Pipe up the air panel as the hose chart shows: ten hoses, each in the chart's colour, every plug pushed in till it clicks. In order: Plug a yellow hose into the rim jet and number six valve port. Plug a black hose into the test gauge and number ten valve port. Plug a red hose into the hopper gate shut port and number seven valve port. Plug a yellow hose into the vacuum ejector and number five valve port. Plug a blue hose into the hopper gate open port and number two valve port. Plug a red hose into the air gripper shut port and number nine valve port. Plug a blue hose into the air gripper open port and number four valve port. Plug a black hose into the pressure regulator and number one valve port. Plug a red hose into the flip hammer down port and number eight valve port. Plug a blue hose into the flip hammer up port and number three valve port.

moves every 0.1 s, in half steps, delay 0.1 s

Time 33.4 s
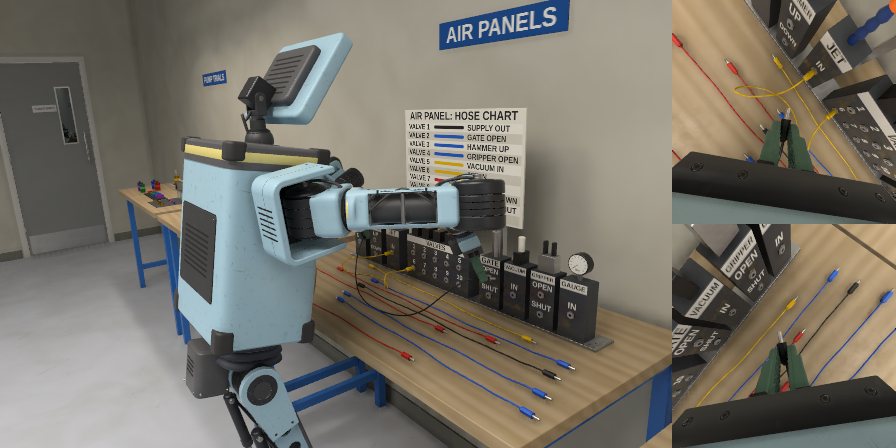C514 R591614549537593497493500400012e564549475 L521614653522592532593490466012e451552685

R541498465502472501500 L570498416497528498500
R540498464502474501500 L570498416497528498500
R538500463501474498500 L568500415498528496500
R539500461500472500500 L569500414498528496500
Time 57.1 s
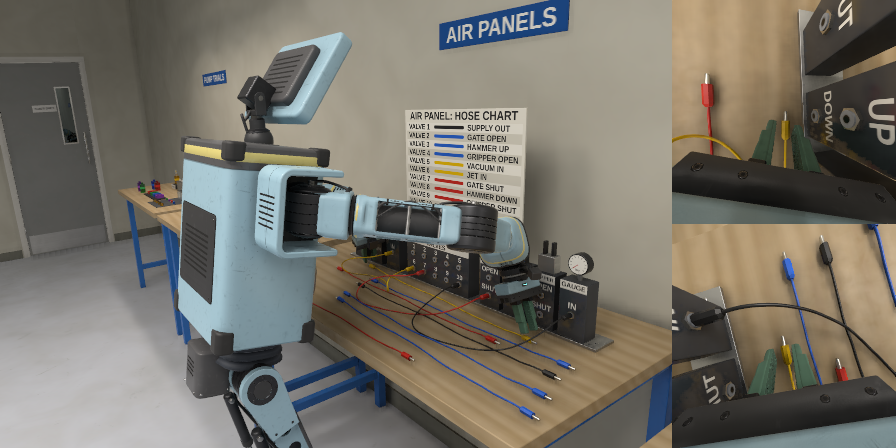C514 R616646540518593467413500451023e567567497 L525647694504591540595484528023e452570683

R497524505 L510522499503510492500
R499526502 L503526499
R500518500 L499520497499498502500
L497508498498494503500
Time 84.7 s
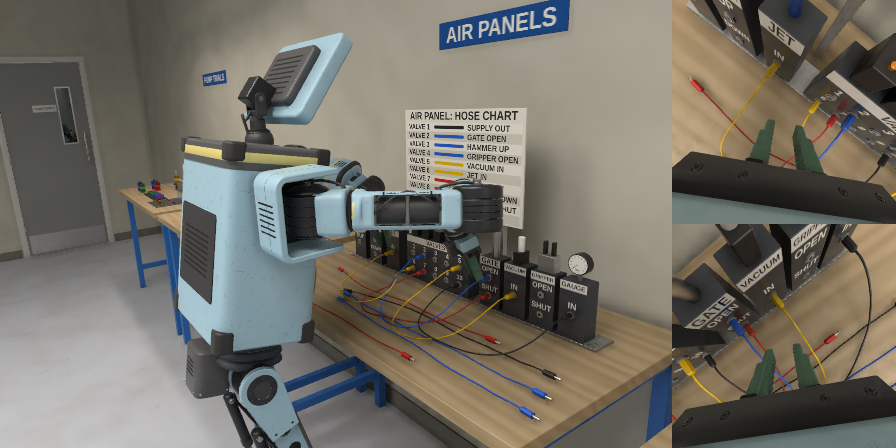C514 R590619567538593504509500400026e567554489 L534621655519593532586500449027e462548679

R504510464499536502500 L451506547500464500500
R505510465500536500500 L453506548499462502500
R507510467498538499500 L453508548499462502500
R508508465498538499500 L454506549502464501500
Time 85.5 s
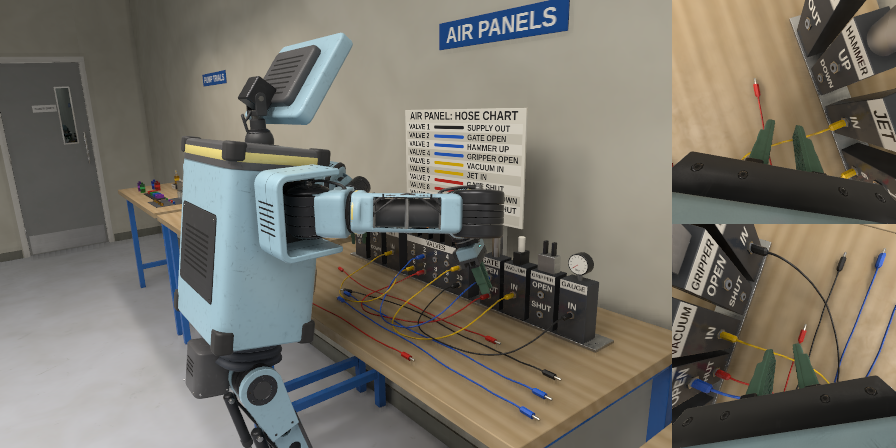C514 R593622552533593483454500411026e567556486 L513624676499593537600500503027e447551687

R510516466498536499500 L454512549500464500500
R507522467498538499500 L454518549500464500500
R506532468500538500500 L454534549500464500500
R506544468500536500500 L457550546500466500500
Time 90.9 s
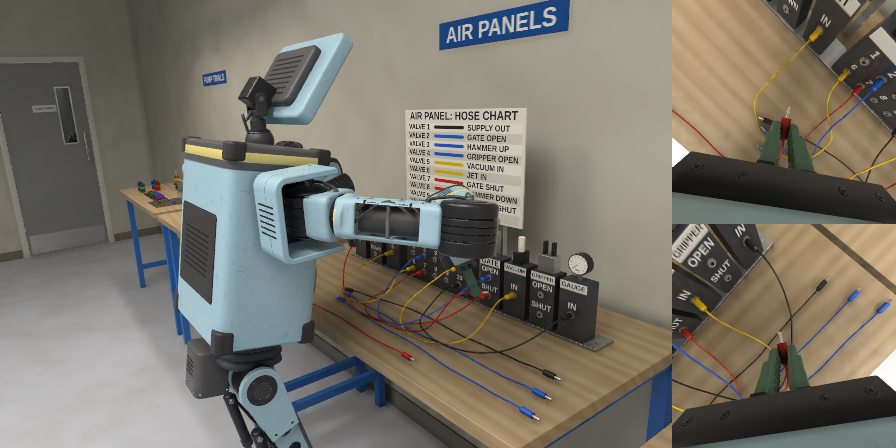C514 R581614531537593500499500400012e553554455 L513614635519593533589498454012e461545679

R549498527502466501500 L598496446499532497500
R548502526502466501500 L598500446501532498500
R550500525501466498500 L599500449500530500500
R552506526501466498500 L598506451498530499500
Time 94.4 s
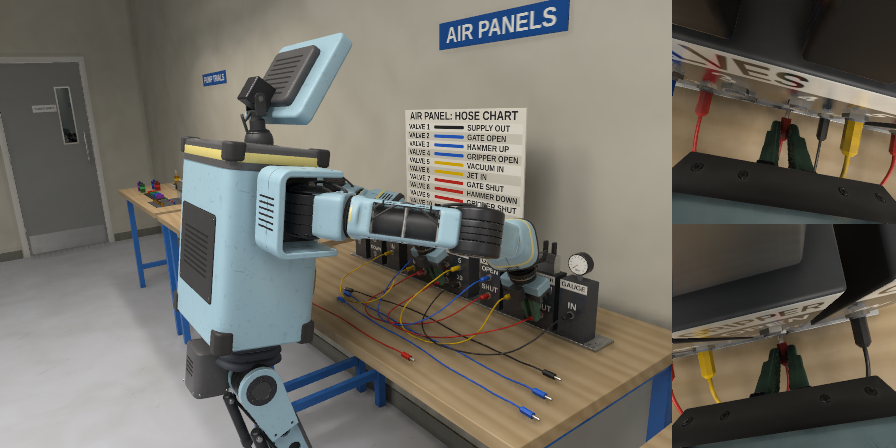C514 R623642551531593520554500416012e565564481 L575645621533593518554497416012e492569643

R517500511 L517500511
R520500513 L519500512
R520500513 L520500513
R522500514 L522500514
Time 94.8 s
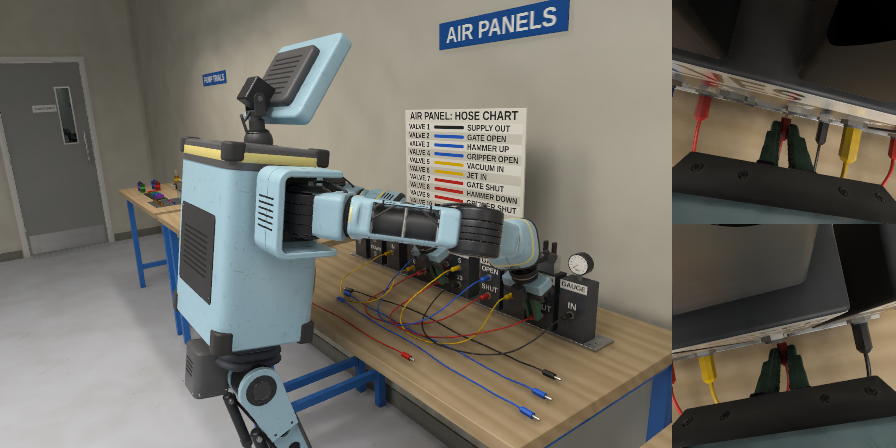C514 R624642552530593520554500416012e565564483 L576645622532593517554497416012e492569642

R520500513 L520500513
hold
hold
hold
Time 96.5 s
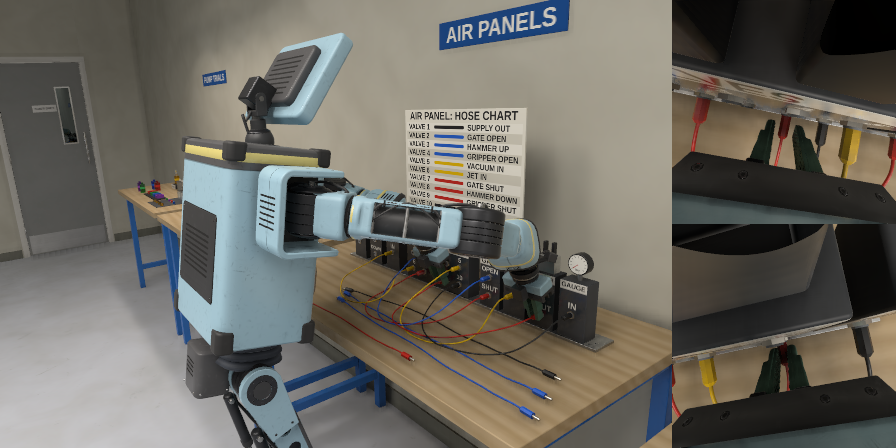C514 R625642552532593520555500416012e565564482 L577645622533593518553497416026e492569642

hold
hold
R496492495 L497492498
R489478491 L488476492
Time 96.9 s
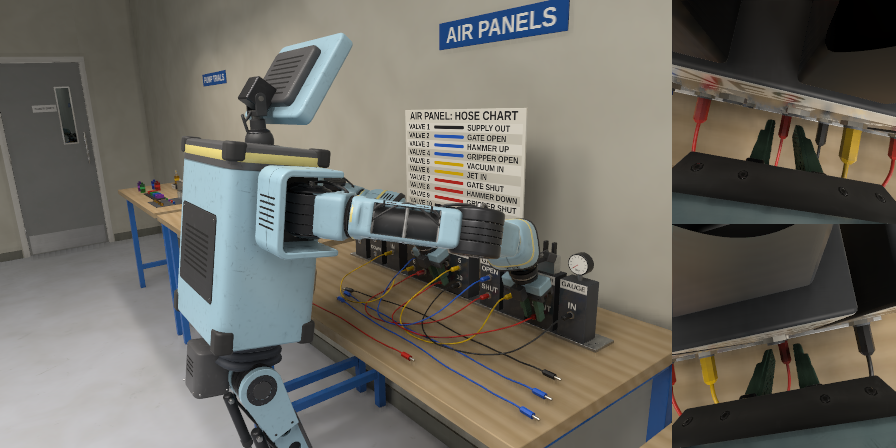C514 R624642553531593521555500416027e565565482 L577645622533593518553497416026e492569643

R479458484 L475454487
R468442480 L464436479
R463432469500506500500e484462447 L452424479500494500500
R460432458500512500500 L441422481499488502500
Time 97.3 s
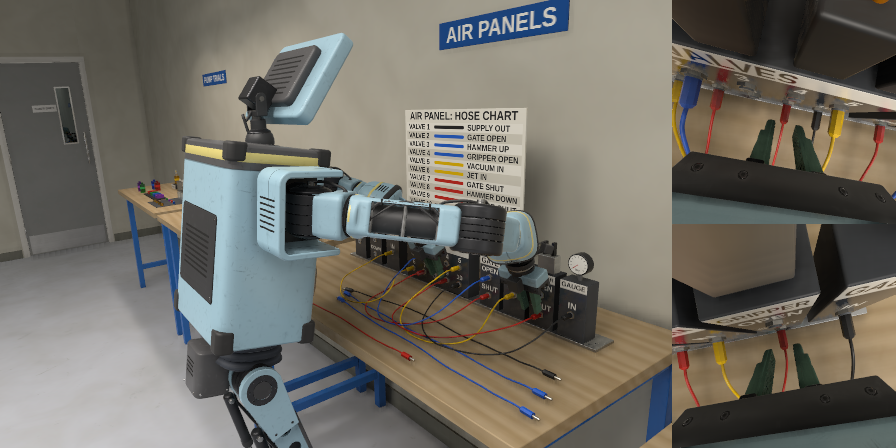C514 R620634549532593521555500416027e564560475 L572636620534593518553497416026e490562648

R466446450500520500500 L435438490499480502500
R476470444499530502500 L437464502500470500500
R488486445499536502500 L443486511502464501500
R492494445500536500500 L447494516501462503500
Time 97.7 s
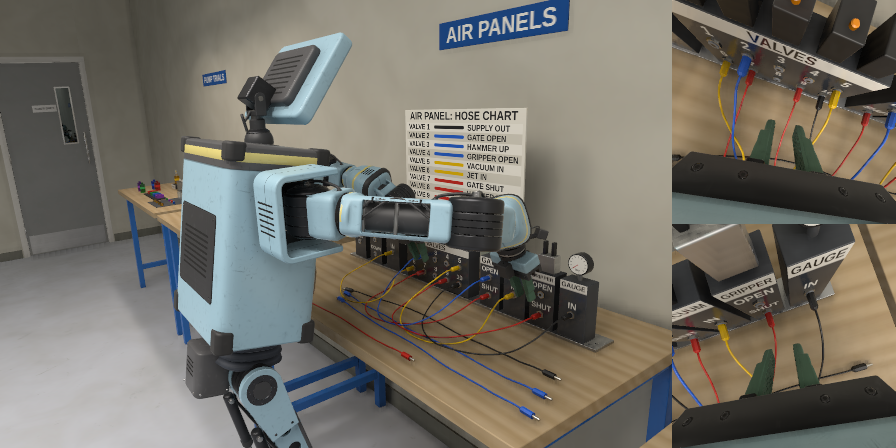C514 R613622539534593516542500409027e559555464 L559622617531593522565496424026e486553655

R492500445500536500500 L447500516499464502500
R492504445500536500500 L447504516500464500500
R492506445500538500500 L447506516502462501500
R492508445500538500500 L447508516501462503500e491498511
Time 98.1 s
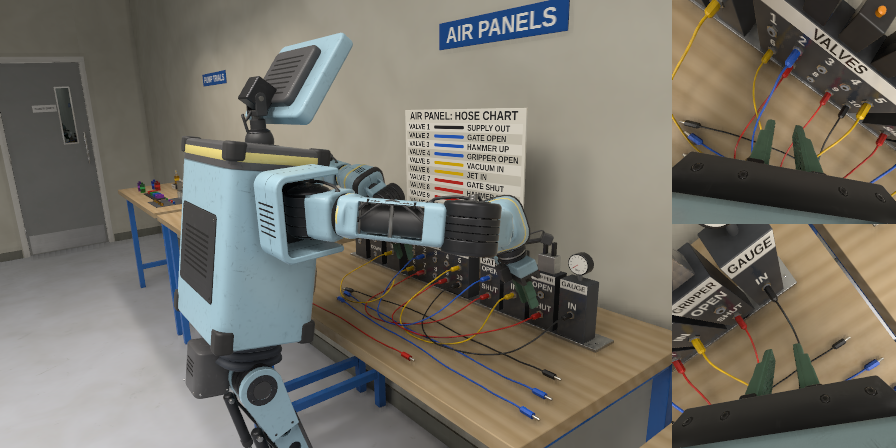C514 R611622527537593506515500401027e555555457 L547622621523593530584497445026e484552659

R492510445499536502500 L449512517499464502500
R491512447499536502500 L447512516500464500500
R492512445498536499500 L445514515501464503500
R491512444498536499500 L448514514501464503500
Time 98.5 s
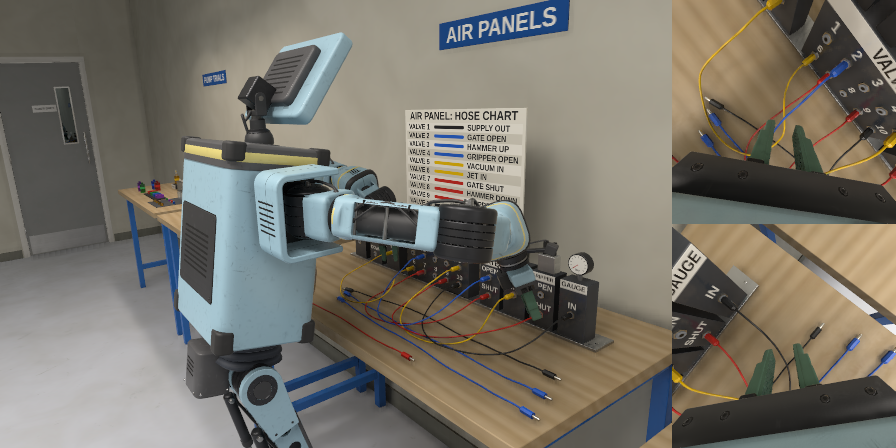C514 R609624515537593496487501401027e552556452 L535624624513593535596498471026e481552662

R491516444500536500500 L450516515500464500500
R491516447500536500500 L447516516500464500500
R492514445500536500500 L447516516499464502500
R492516445500536500500 L447516516499464502500
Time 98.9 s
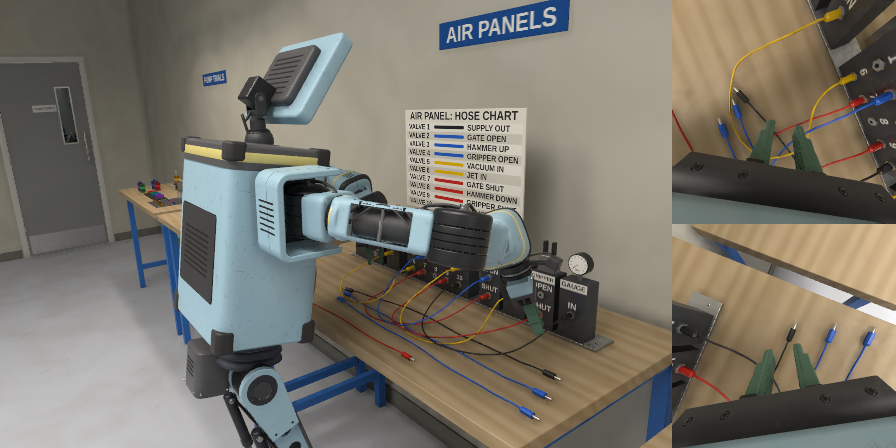C514 R607627503535593486460501408027e548557448 L524627628503593537600498498026e478555666

R492518445498536499500 L447518516499464502500
R492518445497536501500 L447520516502464501500
R491520444499536502500 L449522517502464501500
R491524447500536500500 L448528514499464502500
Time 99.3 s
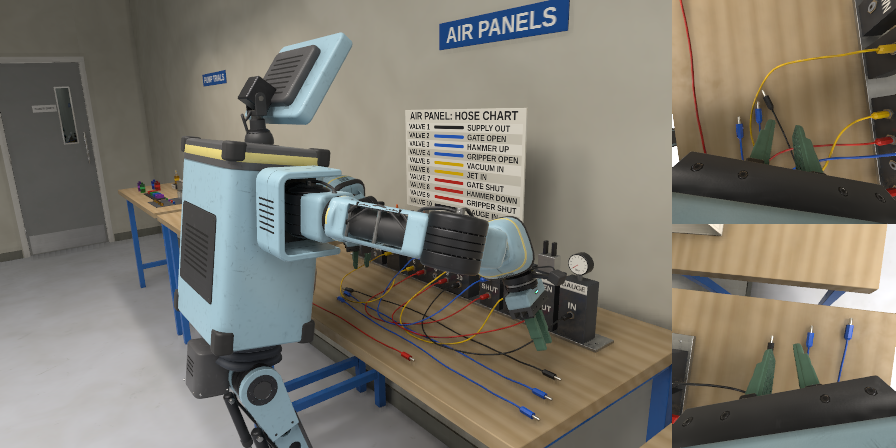C514 R605631491529593476437500422027e545557445 L512631631492593537597499525026e473559671

R492528452500534500500 L453534515499468502500
R492532457500528500500 L459538512500472500500
R494528468500520500500 L470536509500480500500
R497524479500514500500 L480530506500486500500
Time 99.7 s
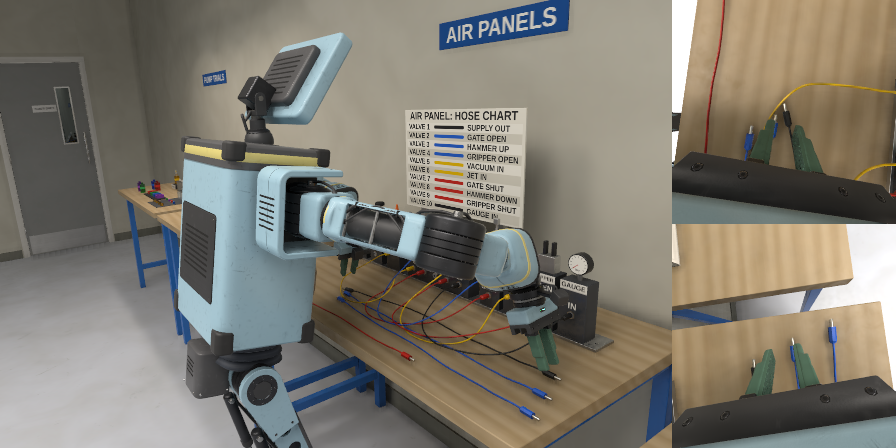C514 R604637480522593470420500441027e544558443 L502638634482593533588500548026e467564675

R499516490500508500500 L491520504
hold
hold
hold
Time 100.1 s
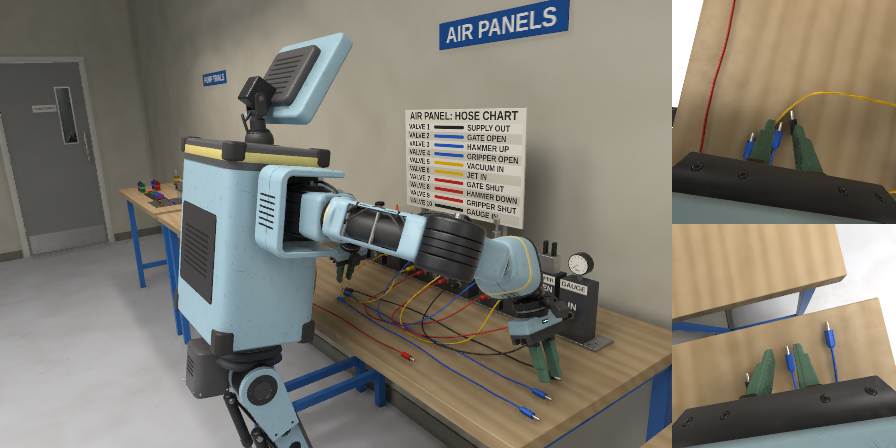C514 R603641477520593469416500446027e544559443 L499643635480593532585500553026e465567675

L498500499
hold
L500500500
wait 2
R494510506500500500496 L504510493500502500497
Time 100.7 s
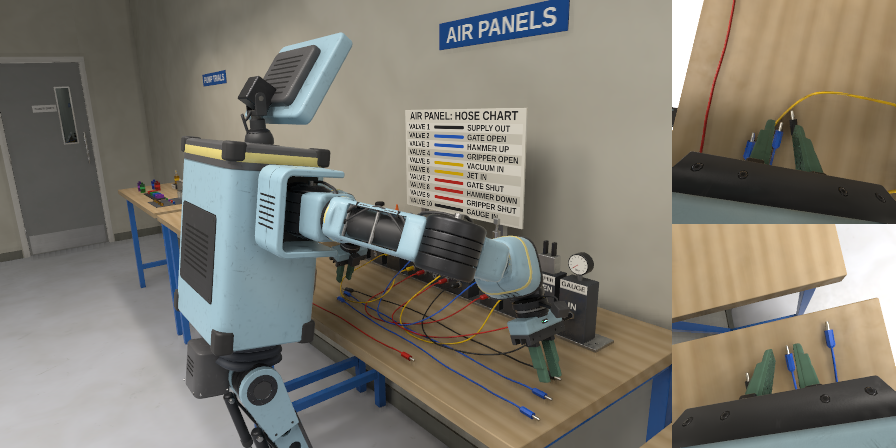C514 R603641477520593469416500446027e544559443 L499643635480593532585500553026e465567675

R489522514 L510522485500504500500
R486532517e513502513 L513530480500506500500
R488534519 L515532481500508500500
R491532513 L510534485500506500500
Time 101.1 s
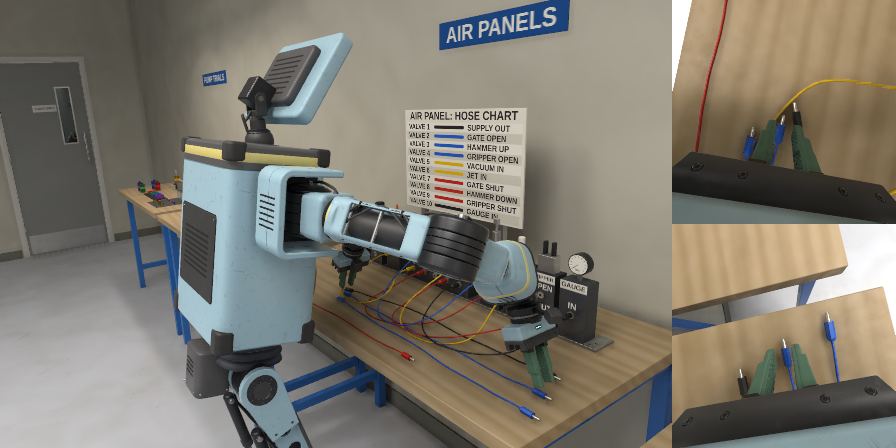C514 R601646480520593469416500446023e545559445 L501648632481593533586500550023e468570673

R493530507 L505530492498504499500
R495524504 L502522497
R497518501 L501514498
R500510500
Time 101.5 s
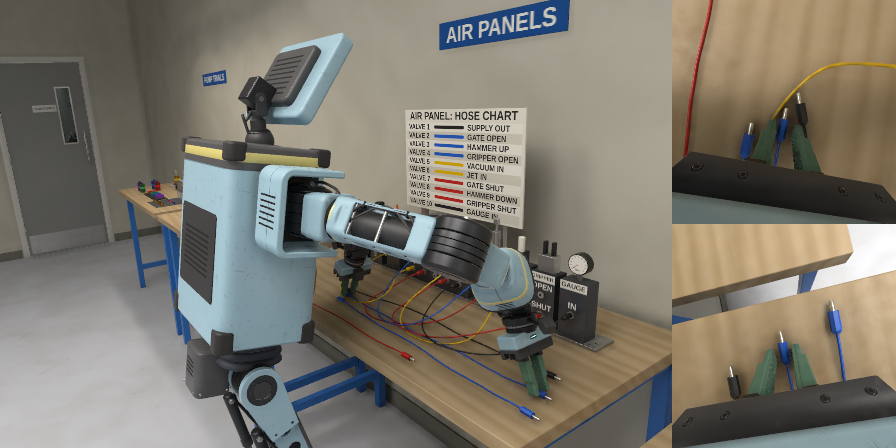C514 R600652482520593469416500446023e547561447 L502653630482593533588500548023e470573670

L500506500
hold
R500504500500500500477 L500504500500500500477
hold
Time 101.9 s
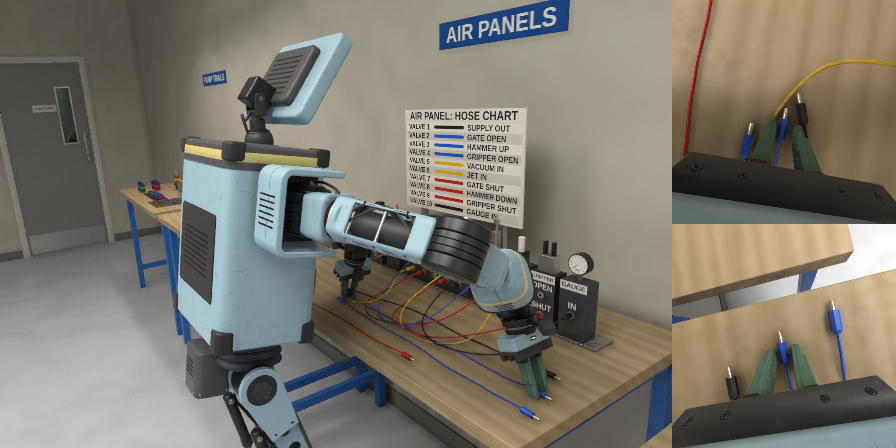C514 R600652482520593469416500446021e548561448 L502653630482593533588501548021e470573670

R499504497 L503504502
hold
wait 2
R496486495 L502486501e501484503
R491464492 L497462498
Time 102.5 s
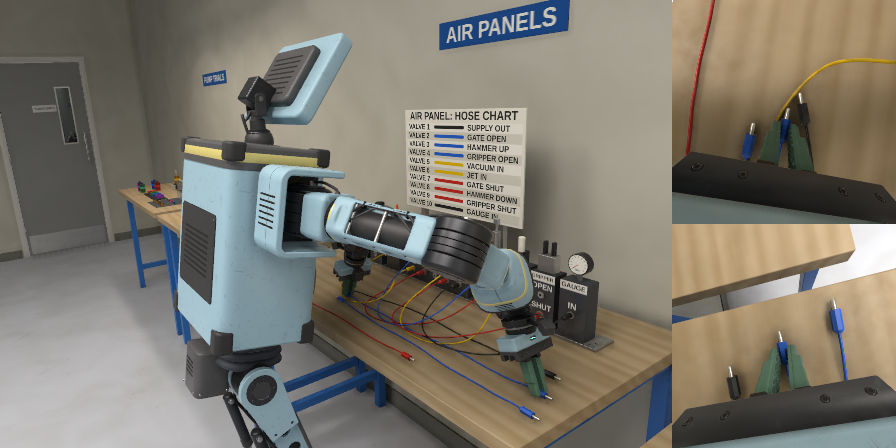C514 R600652482521593469416501446012e548561448 L502653630481593532588501548012e470574670

R487432491500498500500 L488432492
R478414486500496500500 L480412490500502500500
R472404480500492500500 L474400486502508501500
R466404476499488502500 L467402481502512501500e501428506
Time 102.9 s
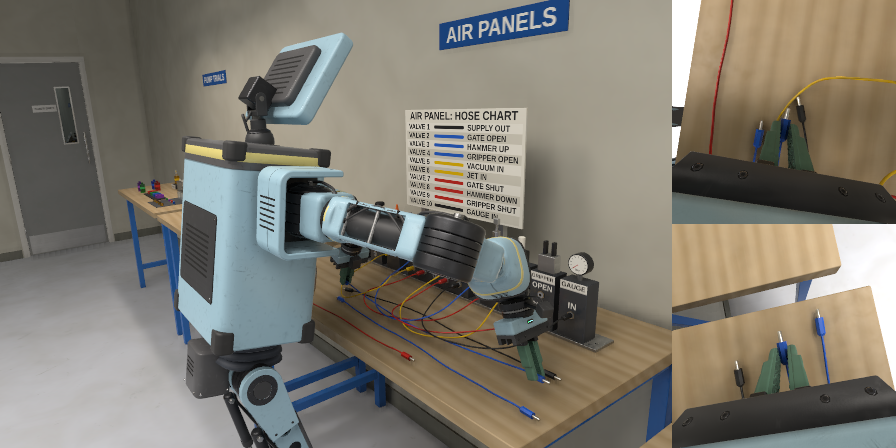C514 R597639480521593469417501445012e541558441 L500640629483593532588500547012e469566673

R457414470499478502500 L461414475502522501500e504420500
R452430467500470500500 L456430472501530503500e505436496
R456450477500464500500 L465450473501534503500e507460493
R465464495500462500500 L487464475499536502500e514458485
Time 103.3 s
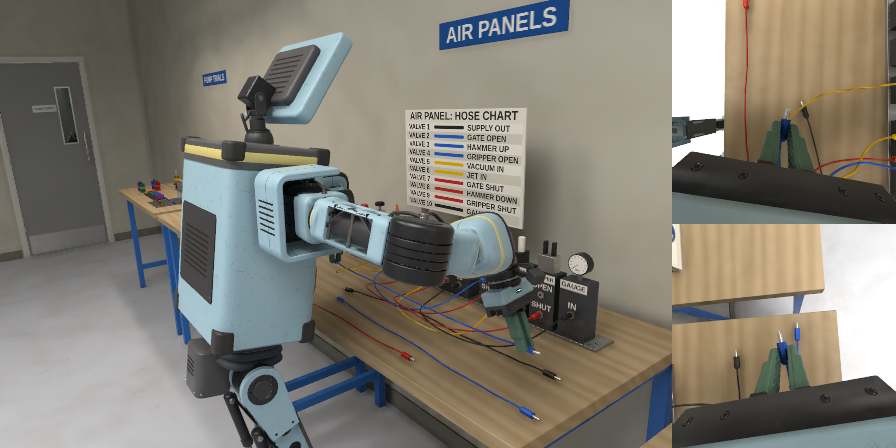C514 R588621474525593473426501433012e526555430 L492621624488593535595499533012e470551673

R490480527499462502500 L522480481500534500500e522454476
R511490554499462502500 L552490486500534500500e523468475
R523496569500462500500 L571494489500536500500
R524498574500464500500 L577496487500536500500
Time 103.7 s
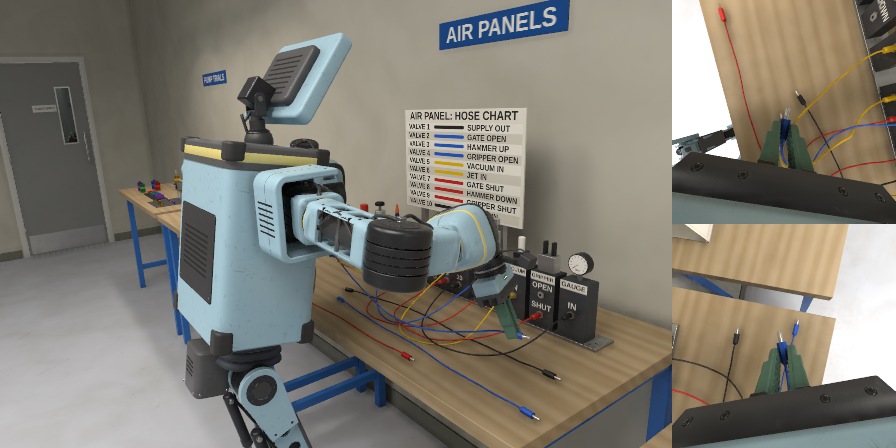C514 R584616479532593481449500414012e522555427 L495616619498593537600500507012e474543669

R523498576500464500500 L577496487501536498500
R524498574500462500500 L576496489499536497500
R524498574502462501500 L577498490498536499500
R524498574503462499500 L579498488498536499500
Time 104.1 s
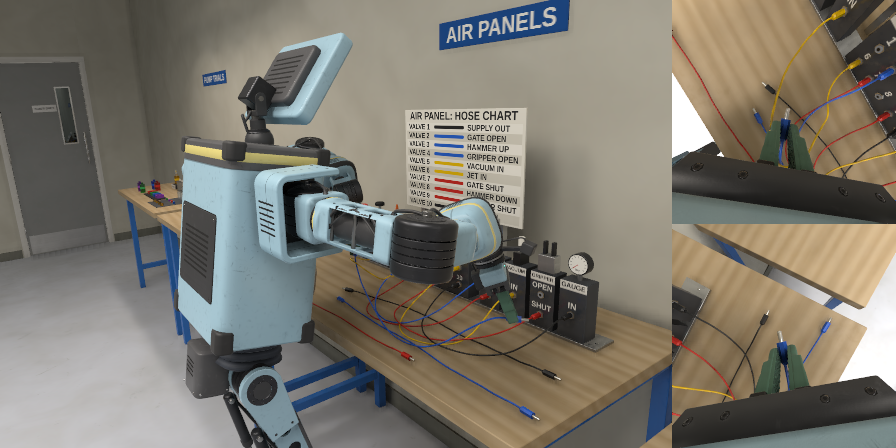C514 R590615495536593490475499403012e533555434 L512615617509593537598499479012e478542664

R524498574501462498500 L577498487499536497500
R524498574500462500500 L577496487499536497500e514512485
R524498577500462500500 L577496487498536499500
R525498575502462501500e541492543 L576498489500536500500
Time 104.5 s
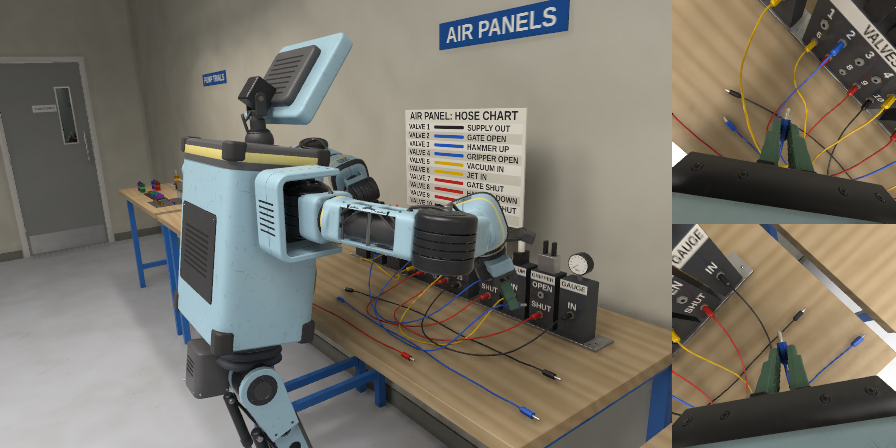C514 R595615511537593501503500400012e542555441 L529614614519593532589498454012e482543661

R525498575502462501500 L577498490501536498500
R525498575501464498500 L577500490499536497500
R529508578500464500500 L582508491498536499500
R537518580500464500500 L585518497498536499500
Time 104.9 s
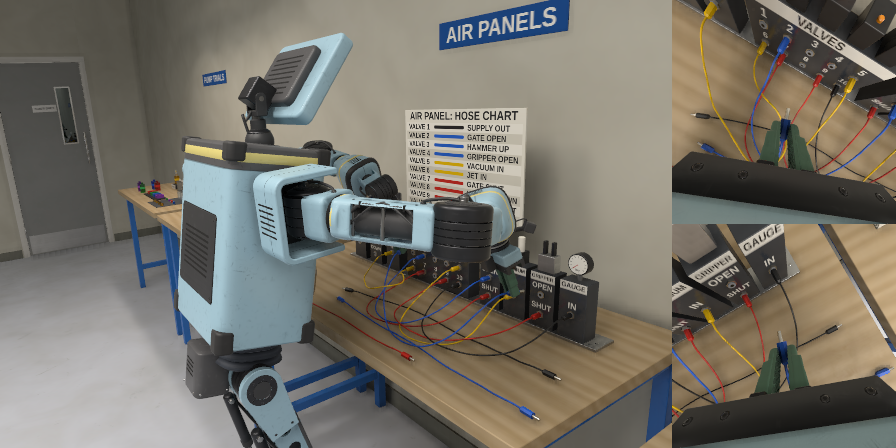C514 R600614528536593512531500405012e551554451 L546614612527593526573498432012e485544656

R541530573500470500500 L584532506498530499500
R543538563501478498500 L575546512498520499500
R539546546503486499500 L560552517499512497500
R534546531 L545552519501506498500
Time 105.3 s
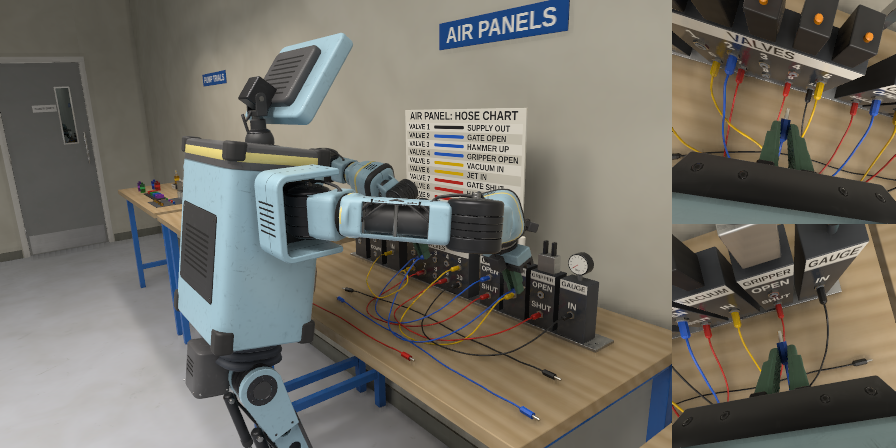C514 R609620544532593519552500415012e559556465 L564621613532593518556497417012e489551651

R527538517500498500500 L528542516
R518524509 L515528510
R508510505 L507514504
R502504501 L502506501
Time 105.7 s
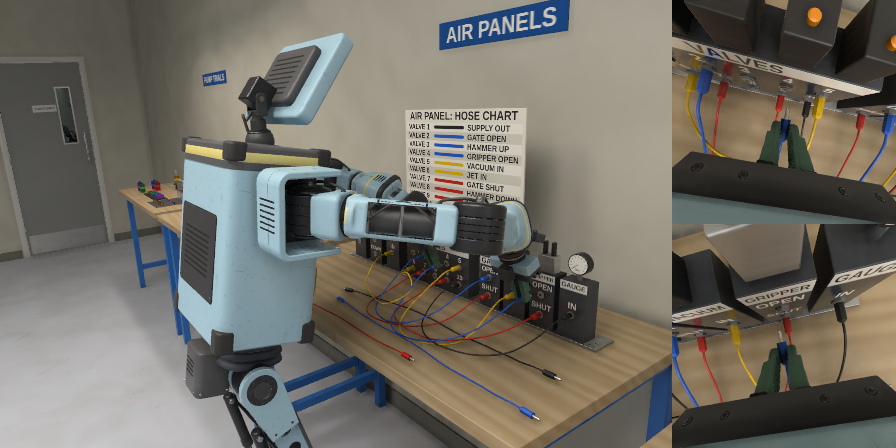C514 R615628549531593521555500416012e562559472 L571630616533593518554497416012e491557647

hold
hold
hold
hold
hold
